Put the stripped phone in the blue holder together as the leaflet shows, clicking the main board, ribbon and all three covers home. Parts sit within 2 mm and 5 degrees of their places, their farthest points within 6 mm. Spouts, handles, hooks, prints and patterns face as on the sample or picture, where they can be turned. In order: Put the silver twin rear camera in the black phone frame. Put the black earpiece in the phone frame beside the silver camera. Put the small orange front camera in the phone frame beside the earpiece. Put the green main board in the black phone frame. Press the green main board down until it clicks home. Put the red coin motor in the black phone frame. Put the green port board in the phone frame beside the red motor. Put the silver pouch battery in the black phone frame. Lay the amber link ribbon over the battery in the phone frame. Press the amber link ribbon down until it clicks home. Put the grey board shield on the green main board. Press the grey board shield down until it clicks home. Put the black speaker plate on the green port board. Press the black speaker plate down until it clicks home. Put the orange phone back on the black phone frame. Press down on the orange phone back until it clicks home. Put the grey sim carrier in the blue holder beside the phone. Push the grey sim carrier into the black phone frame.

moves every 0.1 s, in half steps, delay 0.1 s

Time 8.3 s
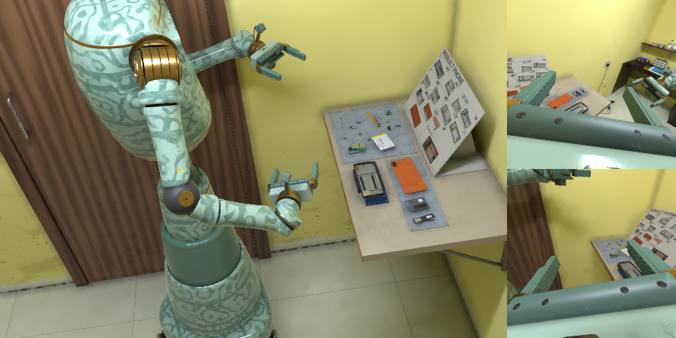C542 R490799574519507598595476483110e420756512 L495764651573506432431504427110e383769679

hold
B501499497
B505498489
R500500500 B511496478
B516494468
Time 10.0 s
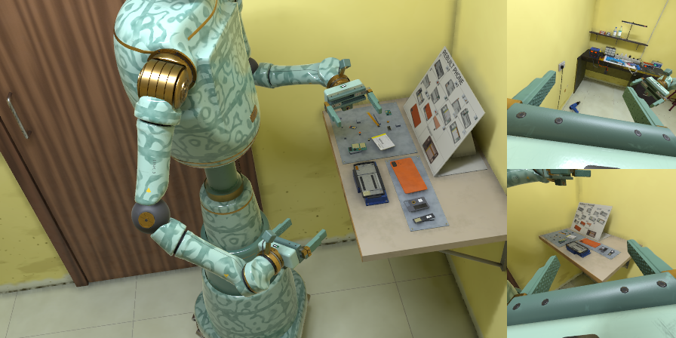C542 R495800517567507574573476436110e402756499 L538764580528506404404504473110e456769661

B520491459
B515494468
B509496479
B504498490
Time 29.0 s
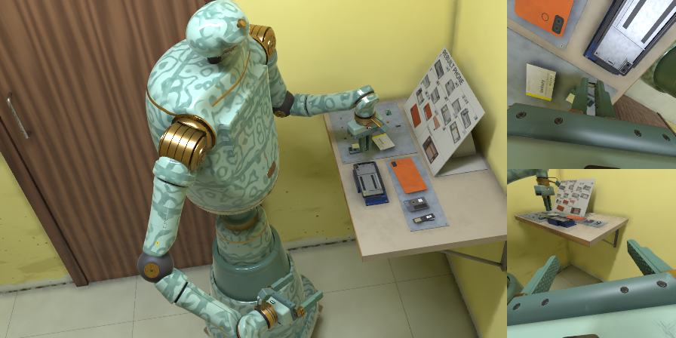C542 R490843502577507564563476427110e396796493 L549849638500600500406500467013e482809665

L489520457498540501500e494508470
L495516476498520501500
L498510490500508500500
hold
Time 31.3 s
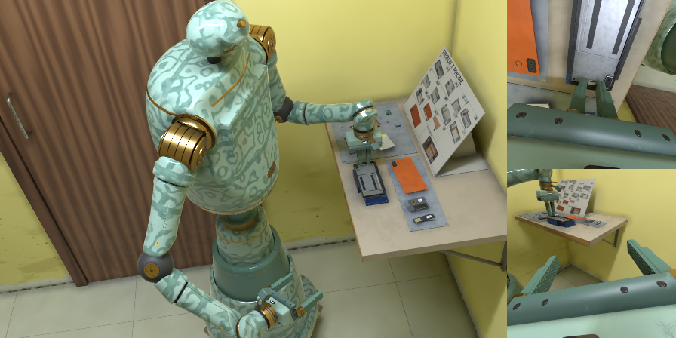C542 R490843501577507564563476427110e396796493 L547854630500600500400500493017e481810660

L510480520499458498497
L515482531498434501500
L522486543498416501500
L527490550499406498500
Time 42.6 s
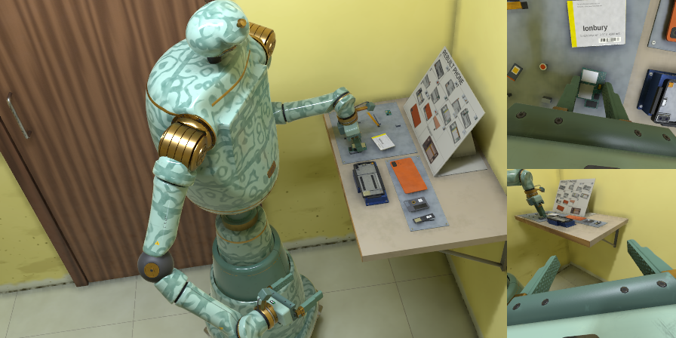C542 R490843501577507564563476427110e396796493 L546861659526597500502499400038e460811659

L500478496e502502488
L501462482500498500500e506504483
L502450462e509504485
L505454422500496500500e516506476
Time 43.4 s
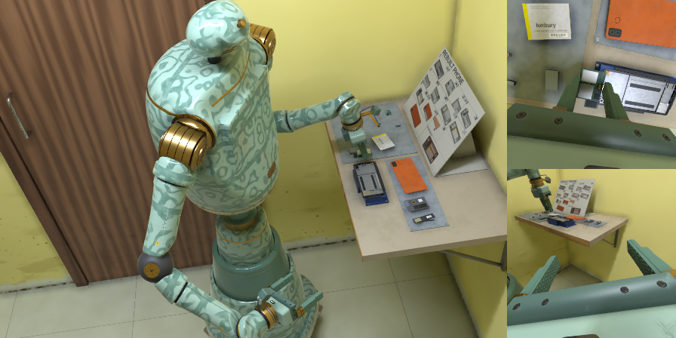C542 R490843501577507564563476427110e396796493 L548849637526596501506500400038e464812648

L504520447498498501500e508500477
L500518474e504500499
L501512493
L499506498
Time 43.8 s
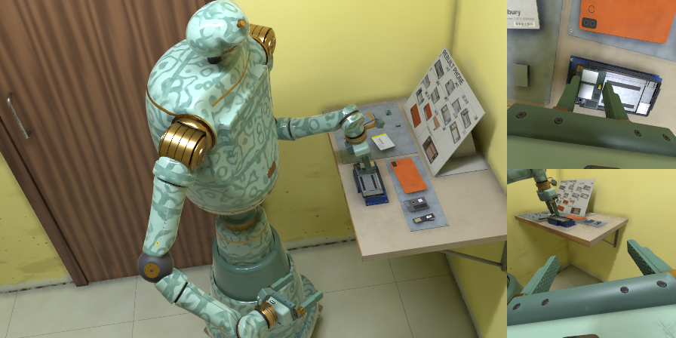C542 R490843502577507564563476427110e396796493 L549853624526597501508499400038e466813642

hold
hold
hold
L501506502
L501512502
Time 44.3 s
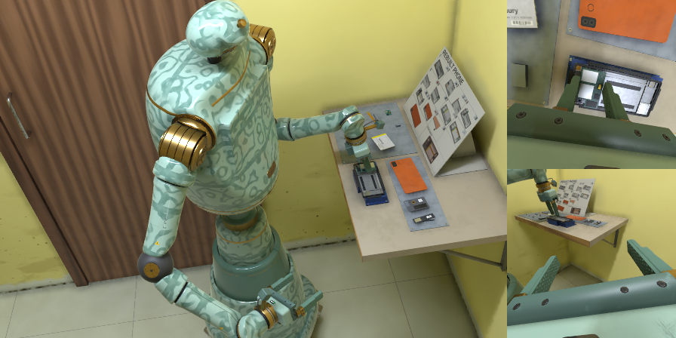C542 R490843502577507564563476427110e396796493 L549853624526597501508499400038e466813641

L501510502
hold
L498502501
hold
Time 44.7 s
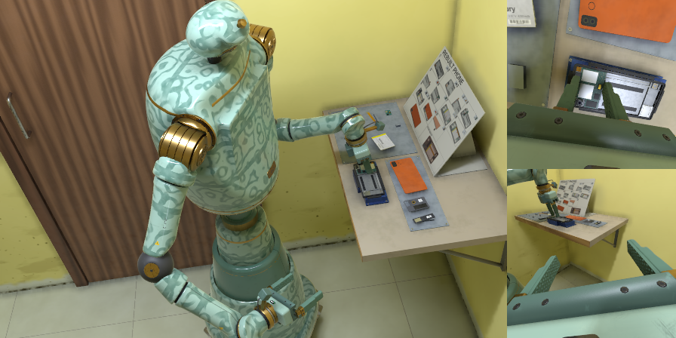C542 R490843501577507564563476427110e396796493 L549855624526597501508499400038e466813641

hold
hold
L500498500500500500504
hold
hold
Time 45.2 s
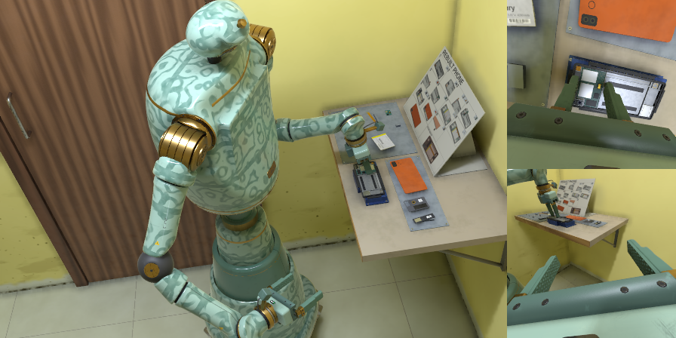C542 R490843501577507564563476427110e396796493 L549855624526597501508499400042e465812641

L501500502
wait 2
L500496500
L500492500
L500492500
L500494500500500500460
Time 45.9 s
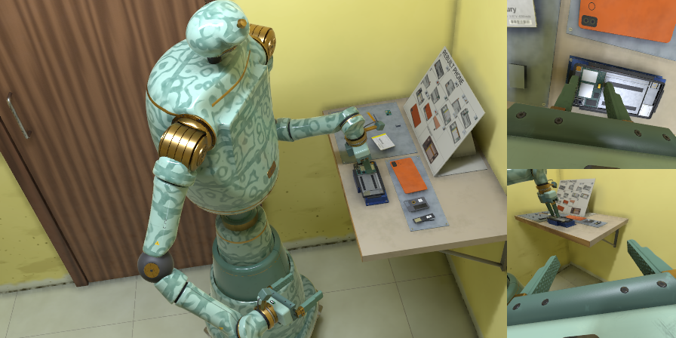C542 R490843501577507564563476427110e396796493 L549855624526597501508499400042e466813641

L501498502500500500460
L501502504500500500476
L501506504
L499508503
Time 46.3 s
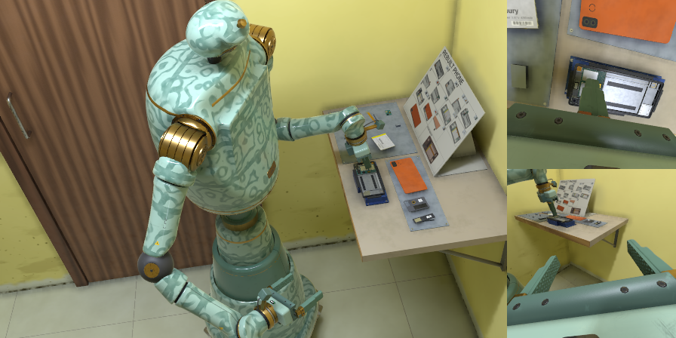C542 R490843501577507564563476427110e396796493 L549854624526597501508499400000e466813642

L498510501
L498510501
L500512500e500500506
L500518500e501500513
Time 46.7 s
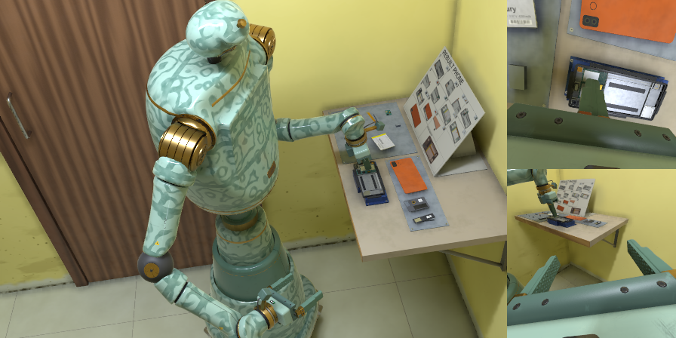C542 R490843501577507564563476427110e396796493 L549855625526597501508499400000e465812641

L500520500
hold
hold
L498502501
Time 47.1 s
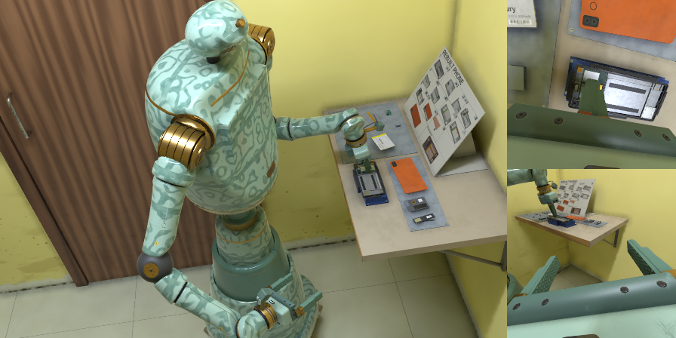C542 R490843502577507564563476427110e396796493 L550856625527596501508499400000e466812643

L499488503
L501474519500496496500
L501466540500492489517
L501470571501488482500
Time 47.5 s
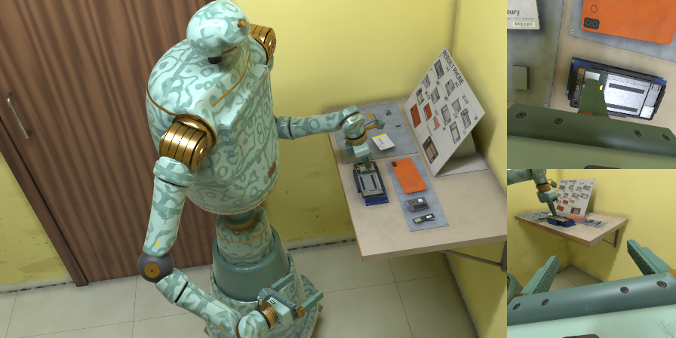C542 R490843501577507564563476427110e396796493 L550853626527596502509499400000e466813644

L503478598504482477500
L503488615505478474500
L502496618506478472500
L502504618508478471500
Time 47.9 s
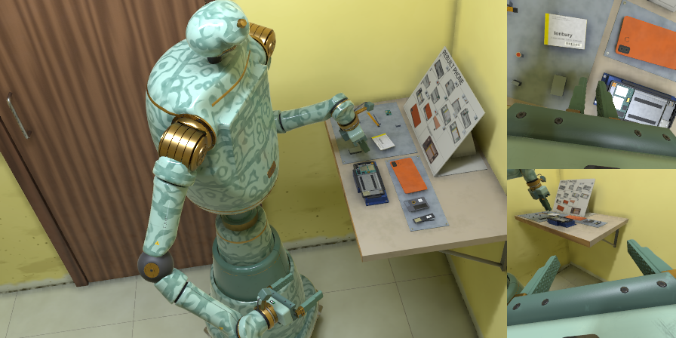C542 R490843502577507564563476427110e396796493 L550849645541591507521499402017e457811649

L502510618510478472500
L501518605510480477500
L503524587509484479500
L503526561507488484500
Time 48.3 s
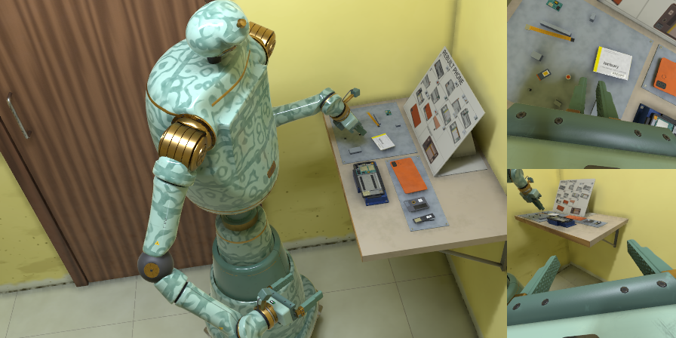C542 R490843501577507564563476427110e396796493 L550851669555581520536499407017e448809650

L500526537505492491500
L500520515
L500512504
L500506500
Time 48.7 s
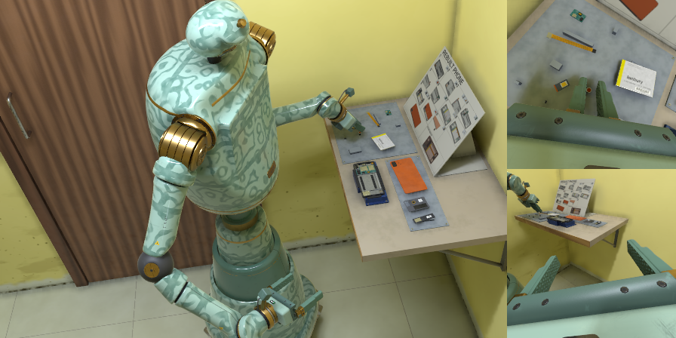C542 R490843501577507564563476427110e396796493 L551856678560576526541499409017e447809650

L500502500
hold
hold
L500508500
L500516500
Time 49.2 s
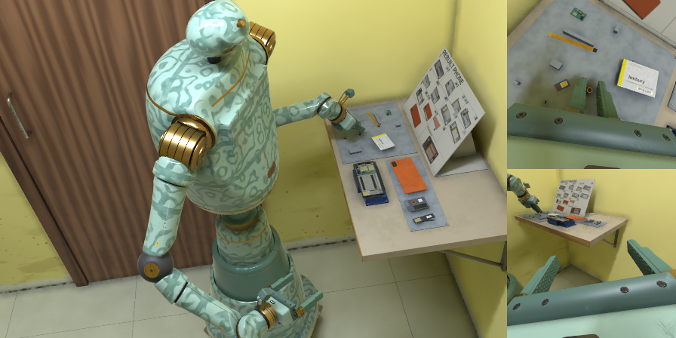C542 R490843502577507564563476427110e396796493 L551857679559576526541499409017e447809650

L500514500e500500506
L500506500e498498516
L500502500e497498519
Le499498518
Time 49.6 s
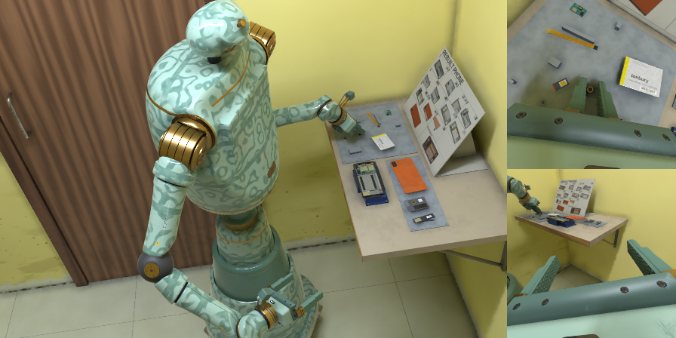C542 R490843502577507564563476427110e396796493 L551859678559576526541499409017e447809651

hold
hold
hold
L500500500500500500497
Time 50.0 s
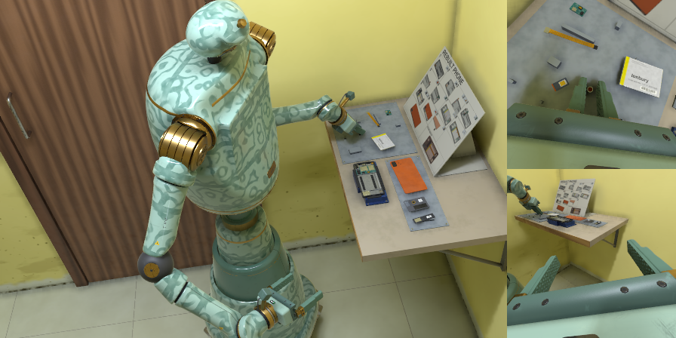C542 R490843502577507564563476427110e396796493 L551859678559576526541499409017e447809653

L500500500500500500496
hold
L500500500500500500497
hold
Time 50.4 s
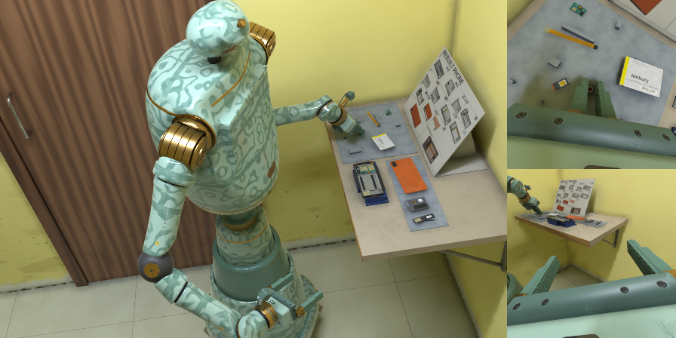C542 R490843502577507564563476427110e396796493 L551859678559576526541499409010e447809653

L500500500499500498497
hold
L499500503500500500500
hold
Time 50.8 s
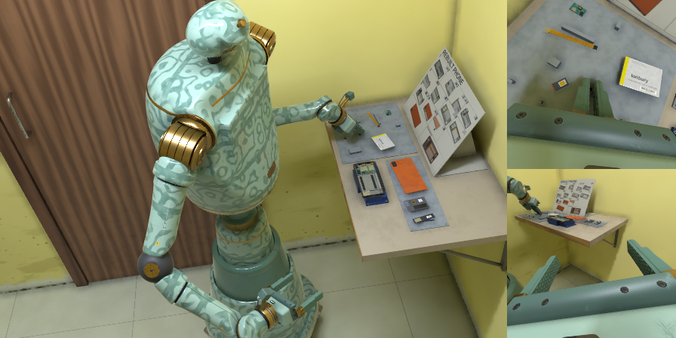C542 R490843501577507564563476427110e396796493 L551859678560576526541499409008e447809653

L500500500
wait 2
L500490500
L500480496
L502468478500506500500
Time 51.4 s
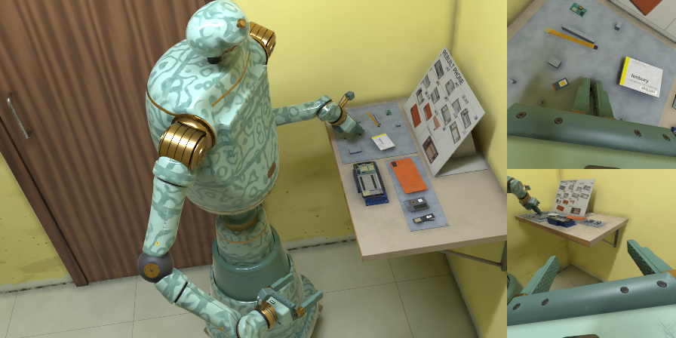C542 R490843502577507564563476427110e396796493 L551859678560576526541499409008e447809653

L505464453500512500500
L507466415500520500500
L509472384500528500500
L512478364500534500500e502500495
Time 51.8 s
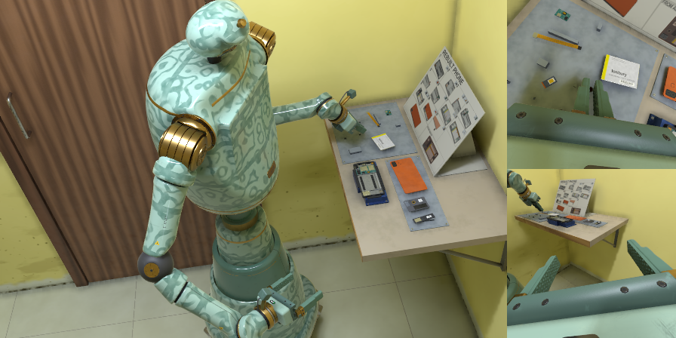C542 R490843502577507564563476427110e396796493 L552852668562576521533499406008e445808652

L512486359500534500500e512502502
L512492359498536501500e519506488
L511496357498536501500e526510479
L513500355498536501500e538512493
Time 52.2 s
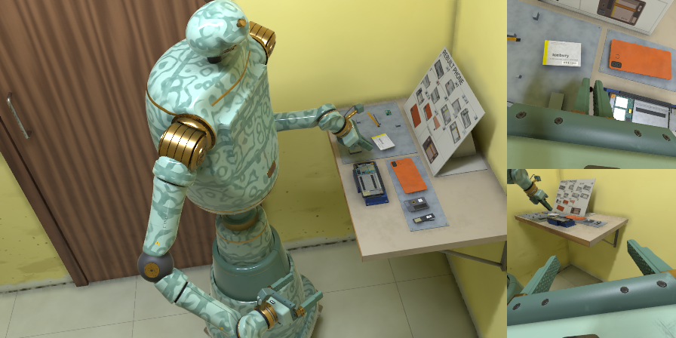C542 R490843502577507564563476427110e396796493 L554848639565576506509500400008e447809650

L512502359500534500500e545510493
L509508373500532500500e541508479
L508510391498528501500
L506512418498520501500
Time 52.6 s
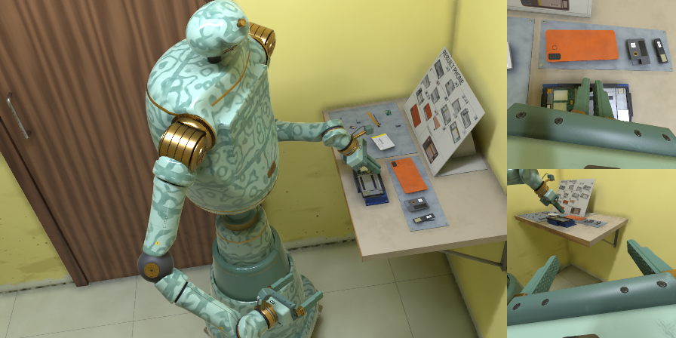C542 R490843501577507564563476427110e396795493 L556848613565576492488500401008e455811646

L505512444498514501500e526504496
L503510471e522504513
L502508488499504498500e516502517
hold
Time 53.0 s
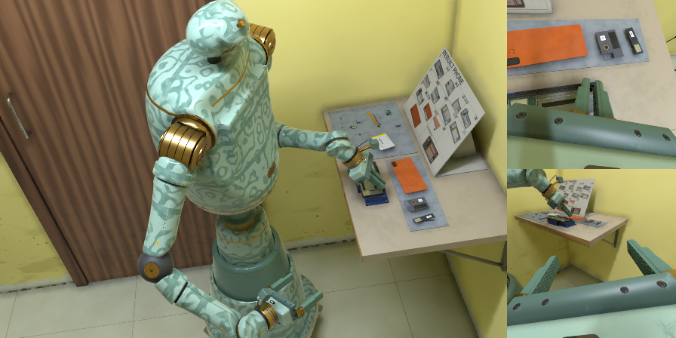C542 R490843501577507564563476427110e396796493 L558851597563576483475499403008e461812644

hold
hold
L498506501
L498512501
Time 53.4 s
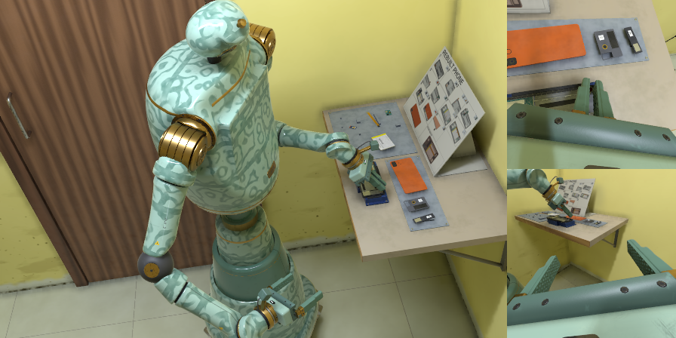C542 R490843501577507564563476427110e396796493 L558852596563575482474500404008e462812645

L498510501
hold
hold
L500500500
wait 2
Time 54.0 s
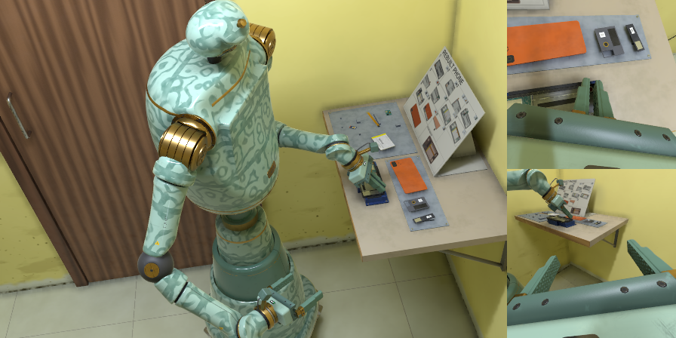C542 R490843501577507564563476427110e396796493 L558854596563575482474499404008e461812645

L500500500500500500505
hold
hold
hold
hold
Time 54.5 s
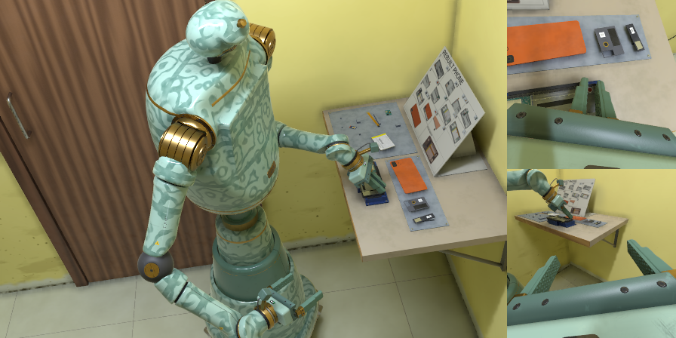C542 R490843501577507564563476427110e396796493 L558854596563575482474499404013e461812645

hold
L501492502
L500484506501500502500
L505480528502496510500
L512480556504490520524
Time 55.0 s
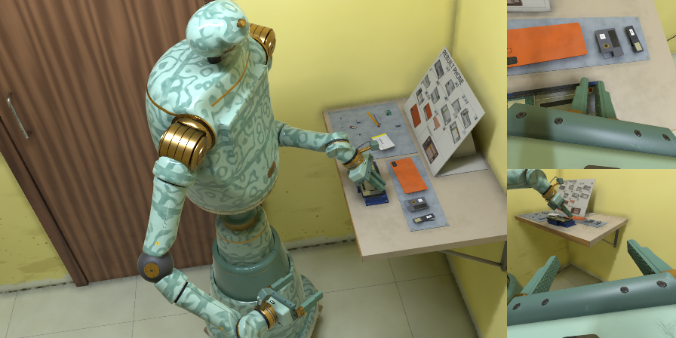C542 R490843501577507564563476427110e396796493 L558852597562576483474499403013e462812645

L522484592506484532500
L527488621509480539500
L529490635508480540500
L529494641505480539500e571486547
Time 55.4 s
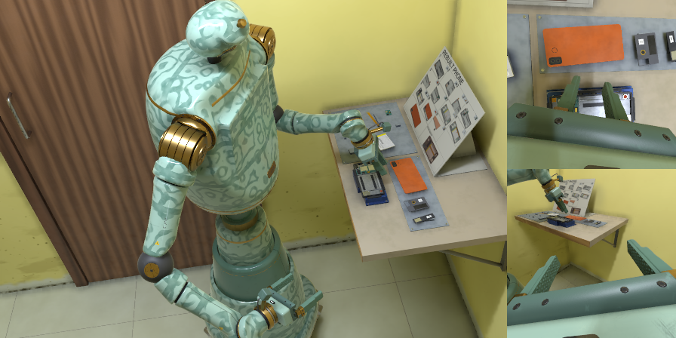C542 R490843501577507564563476427110e396796493 L561849615547588492484499401037e472812653

L529496641504482537500e559488519
L528500640503484533500e556490501
L527504638501486530500e559488496
L528506640502486525500e563484496
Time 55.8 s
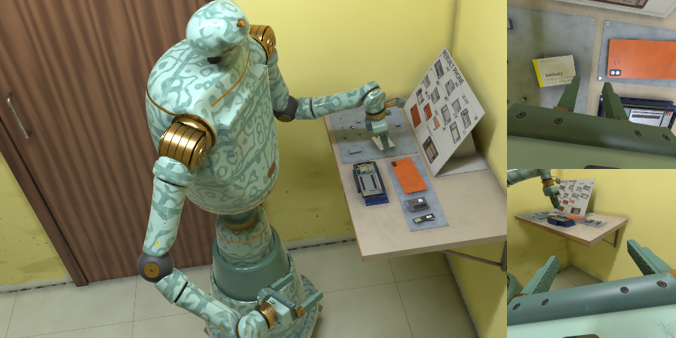C542 R490843501577507564563476427110e396796493 L568849648521598498498499400037e485810659

L528508640503488523500e570478498
L526510638501492519500e573472509
L526514638502494514500e574464518
L527520636502494510500e573456531
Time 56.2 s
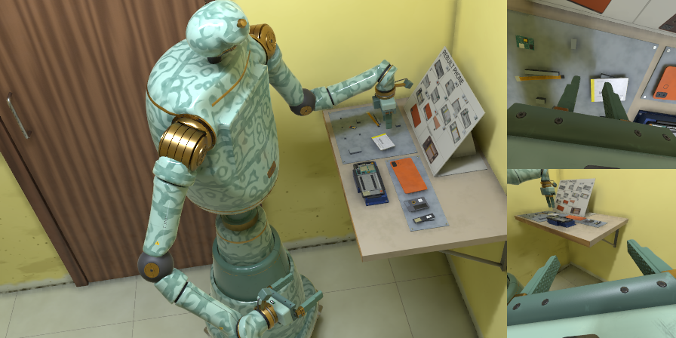C542 R490843502577507564563476427110e396796493 L573850673507600499505499400037e499805660

L524526624501496508500e571450532
L519528607e564448530
L513530575503500501500
L508528546
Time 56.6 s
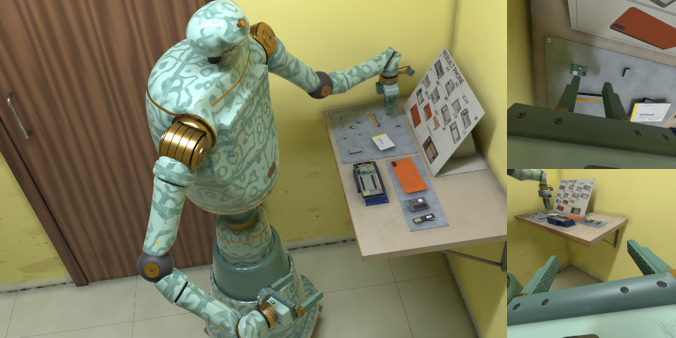C542 R490843502577507564563476427110e396796493 L579856701500600498508498400037e514795666

L505522522
L503512507
L501506502
hold
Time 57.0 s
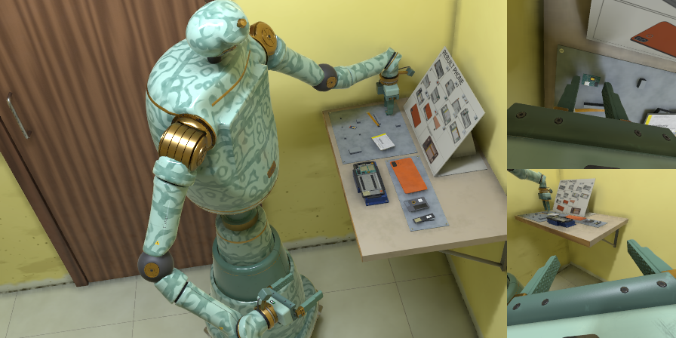C542 R490843502577507564563476427110e396796493 L580860705500600499508499400037e519790669

hold
hold
L499510503
L499520503500500500497
L500516500
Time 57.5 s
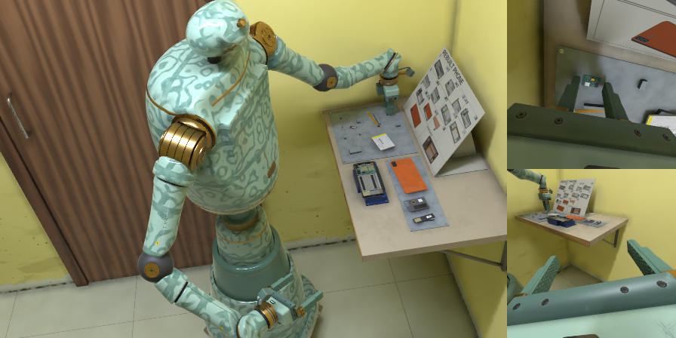C542 R490843502577507564563476427110e396796493 L580861705500600500508500400037e519789669

L499508498
L500504500500500500497
hold
L500502500500500500497
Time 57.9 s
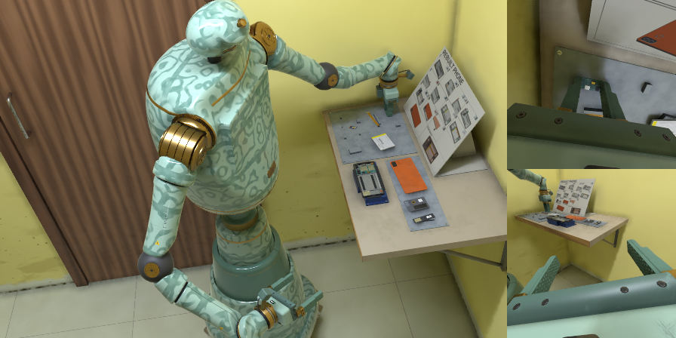C542 R490843501577507564563476427110e396796493 L580863705500600500508500400031e520788670

hold
hold
L500492500
L499480496
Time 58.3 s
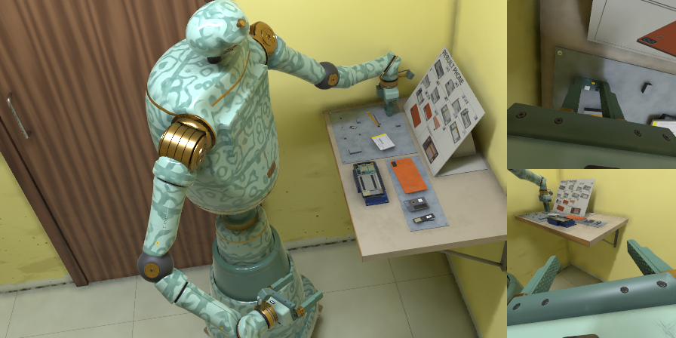C542 R490843501577507564563476427110e396796493 L580863705500600500508500400030e520788670

L494468485
L488460466500498500500
L482460434501496502500
L475466406501494502500
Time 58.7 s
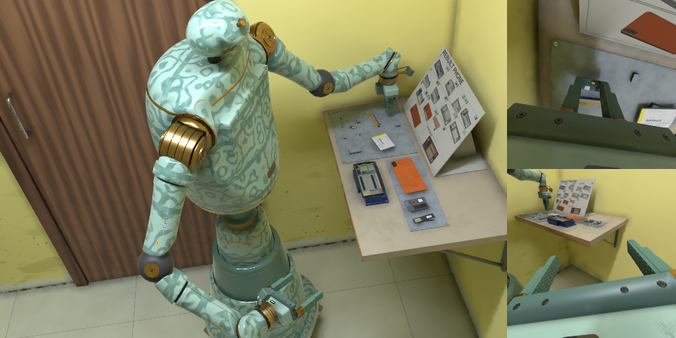C542 R490843502577507564563476427110e396796493 L579857702501600500509500400030e516793667

L470474389500488500500
L468480383498482501500
L468486383498476501500
L469490385499472503500
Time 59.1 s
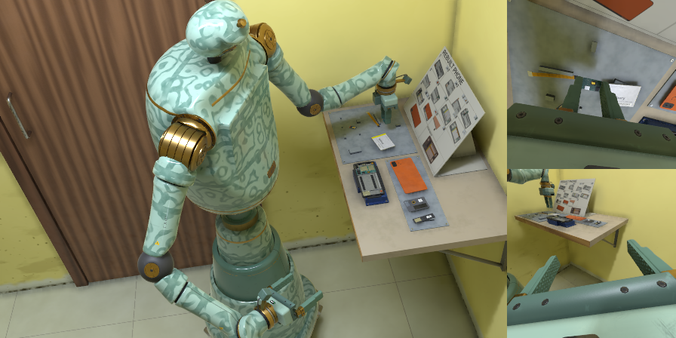C542 R490843501577507564563476427110e396796493 L572851677501600500519500402030e505803655

L470492393499470503500
L473494407499470503500
L480496430500476500500
L488498453500482500500
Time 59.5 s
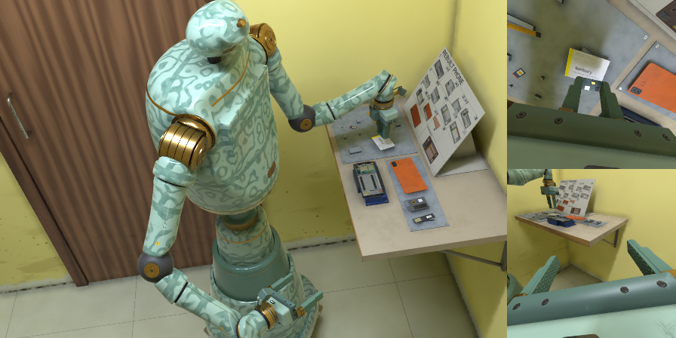C542 R490843501577507564563476427110e396796493 L566849656500600500539500408030e498807641

L493500473
L497500486498496501500
hold
L500498500500498500500
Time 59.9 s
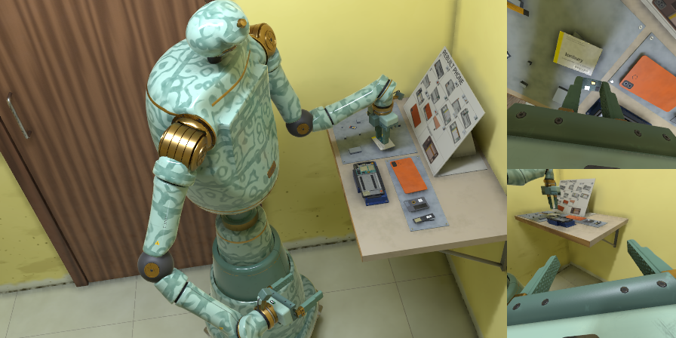C542 R490843502577507564563476427110e396796493 L565849651500600499545499411030e496807635

hold
L500500500
hold
hold
L499498498500498500500
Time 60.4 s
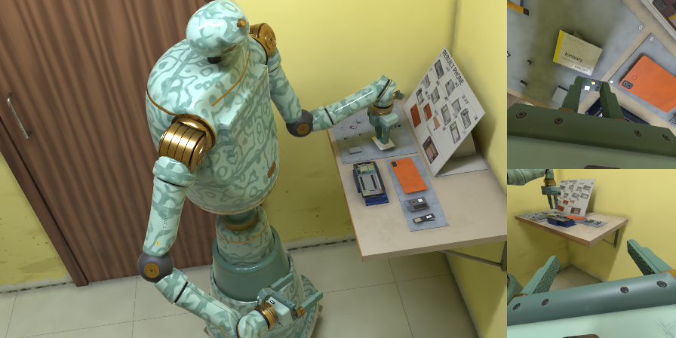C542 R490843501577507564563476427110e396796493 L565849651500600500546500411030e496807635

L501498491500494500500
L503500480500486500500e499500498
L504500466502480499500e496502501
L502502456502472499500e494504500
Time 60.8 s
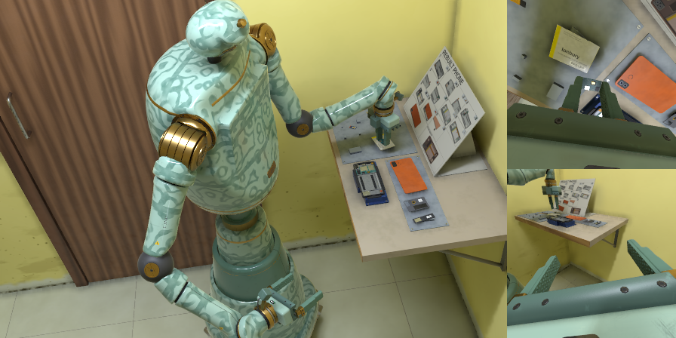C542 R490843501577507564563476427110e396796493 L566849648500600500552500415030e496807634

L500502446501466497500e492502497
L499502438499462498500e491502495
L496502431499458498500e491502495
L491506424499454498500e490504496
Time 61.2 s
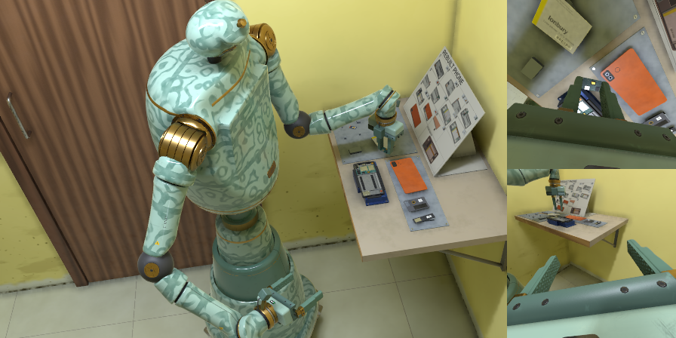C542 R490843501577507564563476427110e396796493 L566849636501600501572500430030e494808634

L485506420499452498500e487502494
L478508418497450499500e487502494
L473508418498450501500e487504494
L469508422498452501500e487504494
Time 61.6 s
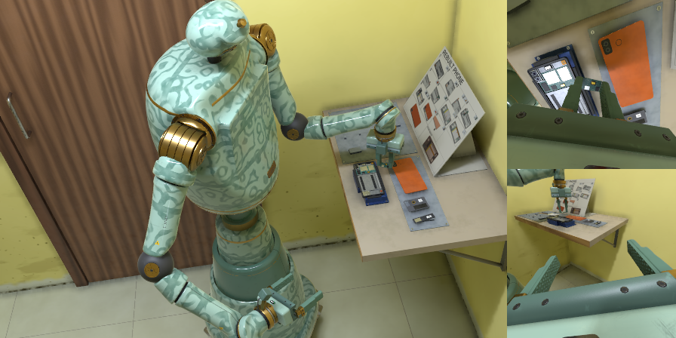C542 R490843501577507564563476427110e396795493 L562851619502600501592499460030e491808632

L467508429498454501500e487502494
L468508435498458501500e488502496
L468508442496464501500e490502497
L471506454498470501500e490502497
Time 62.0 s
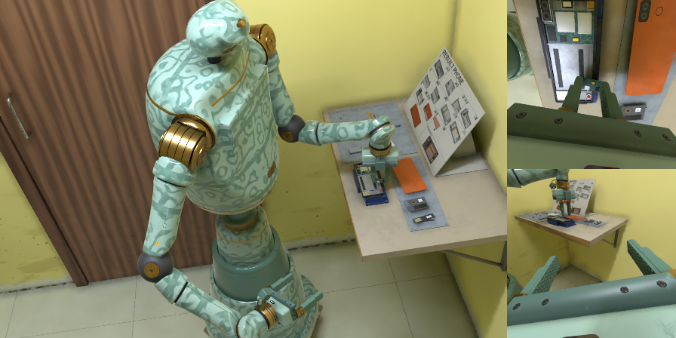C542 R490843501577507564563476427110e396796493 L555853604501600501600499491030e489809631

L475504465498476501500e493502499
L481502475498484501500e496502500
L490502487498490501500e497500499
hold
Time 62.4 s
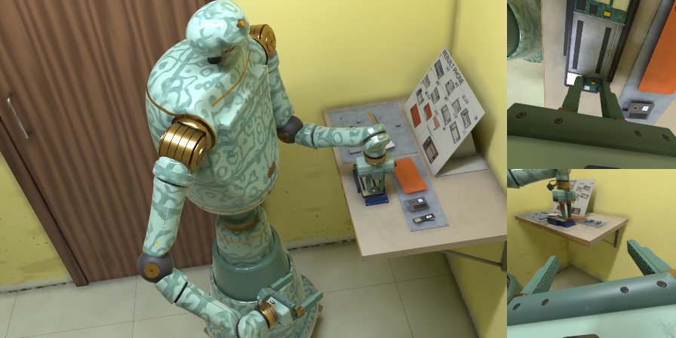C542 R490843501577507564563476427110e396796493 L551854597501600500600499506030e487809631

hold
hold
L500504500
L498510501
L498510501
